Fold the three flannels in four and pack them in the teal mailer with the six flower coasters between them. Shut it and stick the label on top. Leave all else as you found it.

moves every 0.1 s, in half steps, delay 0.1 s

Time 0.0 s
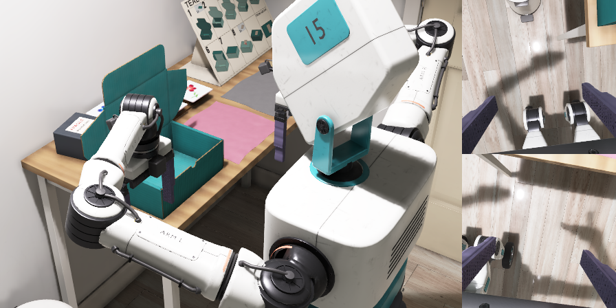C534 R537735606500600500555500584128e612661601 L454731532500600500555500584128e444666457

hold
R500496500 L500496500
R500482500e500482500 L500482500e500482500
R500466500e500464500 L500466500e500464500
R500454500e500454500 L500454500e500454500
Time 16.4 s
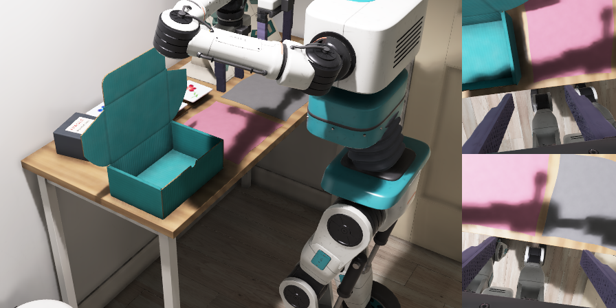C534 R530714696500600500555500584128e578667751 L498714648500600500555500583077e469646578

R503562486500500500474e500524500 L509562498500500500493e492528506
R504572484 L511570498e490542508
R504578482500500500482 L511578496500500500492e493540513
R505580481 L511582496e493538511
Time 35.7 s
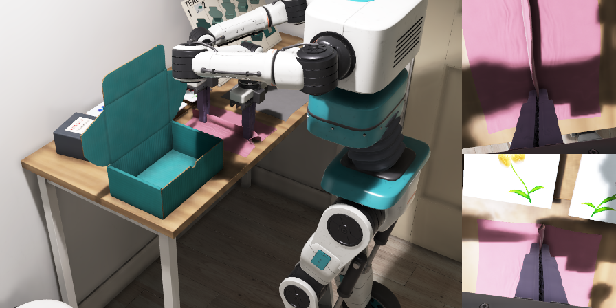C534 R478770696500600500558500582002e548688721 L511770672500600500557500582002e474677612

R504462509 L504464509
R506460510 L506462510500498498500
R507458512500498498500 L509458514
R511460515 L512458517498498500500
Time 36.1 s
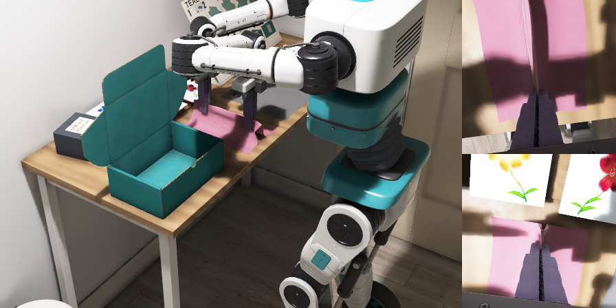C534 R479763697500600500557500582002e549685724 L512762674500600500557500582002e474674612

R513460522 L515460522
R516462526 L518462527
R518462529498498500500 L518462529500498500500
R518462527 L518462531
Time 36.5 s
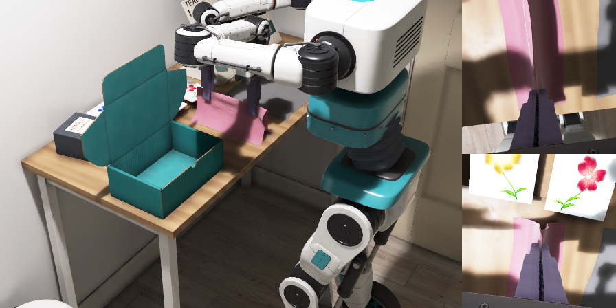C534 R483753703501600500556500583002e553680730 L516752679500600499556500583002e477669618

R518464527 L520464529
R518466527 L520468529
R519476531 L519478531
R521486532 L521486534
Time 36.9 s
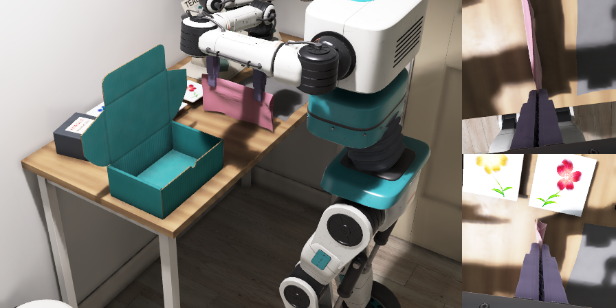C534 R486746708500600499555500583002e556677735 L520745685500600499555500584002e480667623

R519492531 L521492534
R518492529 L520494529
R515494524 L517494524502498500500
R512496517 L512494519
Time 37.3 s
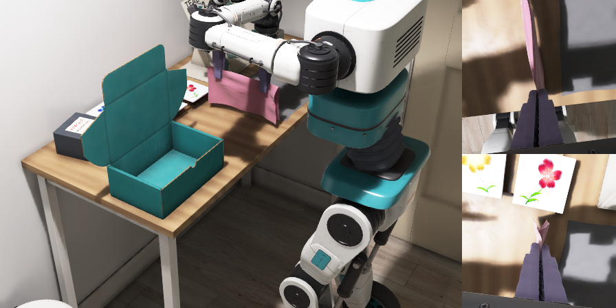C534 R490743715501600499555500583002e561676739 L524743692500600499555500584002e485666629

R508498510 L506498510
L501500502
hold
hold
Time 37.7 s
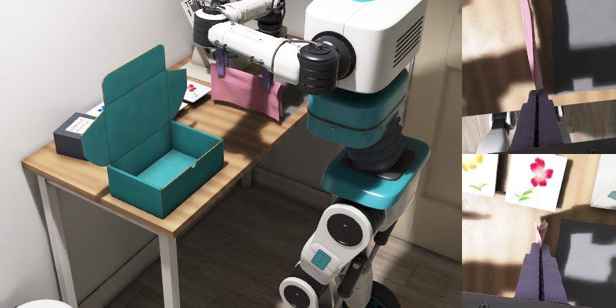C534 R492742717501600499555500583002e563675741 L526742695500600500554500584002e486666631

hold
hold
hold
hold
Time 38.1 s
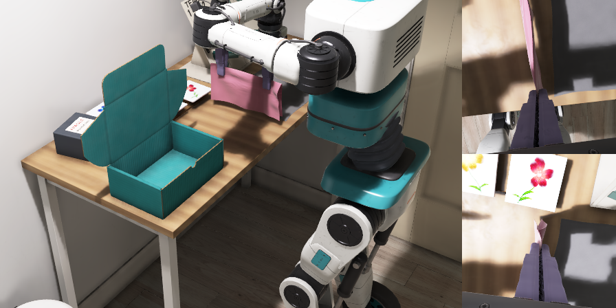C534 R492742717501600499555500583002e563675741 L526742695500600500554500584002e486666631

hold
hold
hold
hold
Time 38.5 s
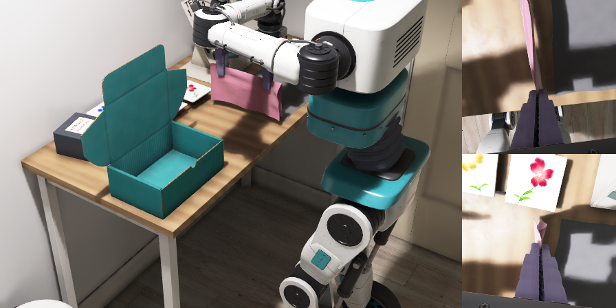C534 R492742717501600499555500583002e563675741 L526742695500600500554500584002e486666631

hold
R503504503502498500500 L503504505
R506510508 L506510508500502500500
R508514510 L510514510
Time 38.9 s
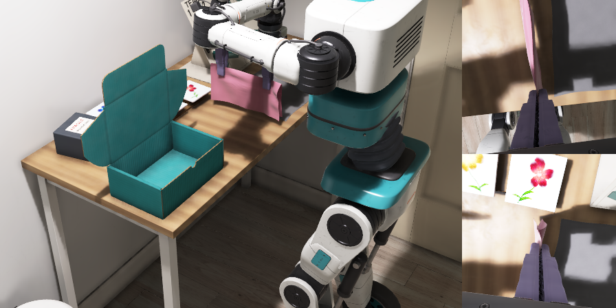C534 R493743717501600500555499584002e564676741 L526743695500600500554500584002e487666632

R508516510 L510516509
R502516500 L504516501
R496516491 L497516493
R490518483 L491518486
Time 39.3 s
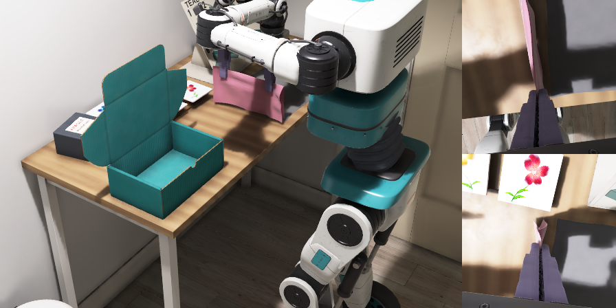C534 R494746719501600500555500584002e564677742 L528746696500600500555500583002e488668633

R486520480 L488520481
R485522478 L485522478
R485522478 L485524478
R487524478 L487524478
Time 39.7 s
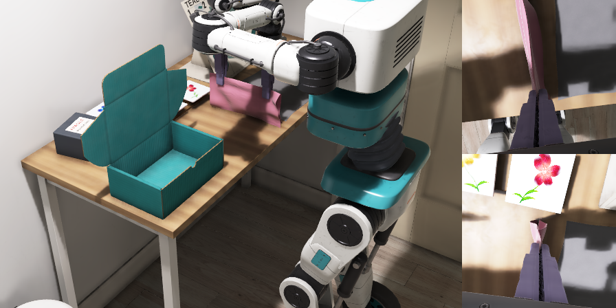C534 R491750715501600500555500584002e561679739 L525750693500600500555500583002e485670630

R487526478 L487524478
R487526478 L485526476
R485526478 L485526478
R485526478 L485526478
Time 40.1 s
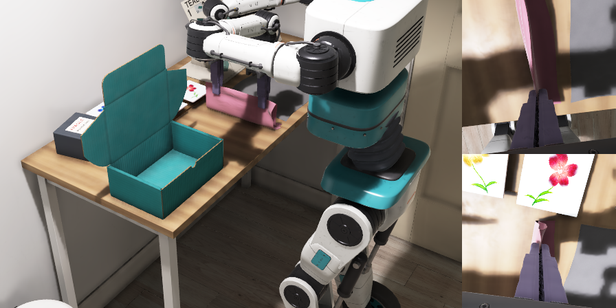C534 R488757709501600500555499584002e557682734 L522756687500600500555500584002e481673625

R487526476 L485526478
R487524478 L487526478
R486524480 L485524478
R486522480 L487522478
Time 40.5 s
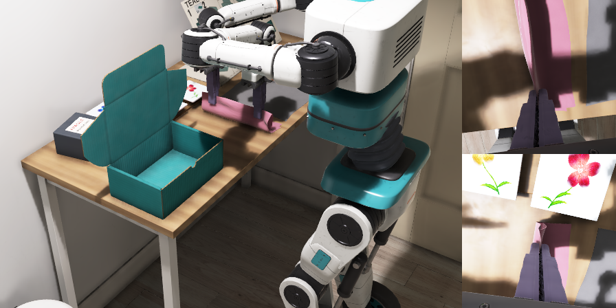C534 R484762705501600500555499584002e553685729 L518762682500600500555500584002e479675620

R487520478 L486520480
R487516478 L486516480
R486514480 L487514478
R488512481 L488512481
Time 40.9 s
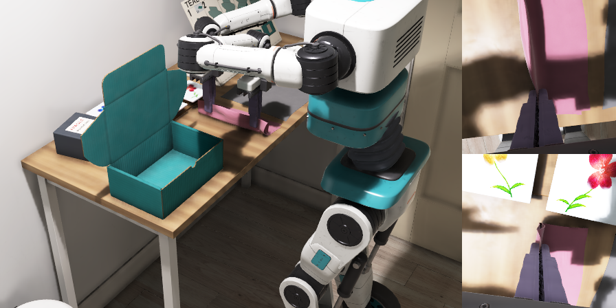C534 R482766700501600500555499584002e551687726 L516766678500600500555500584002e477676617

R490510483 L490510483
R491508488 L491508486
R493508488 L493508488
R496506493
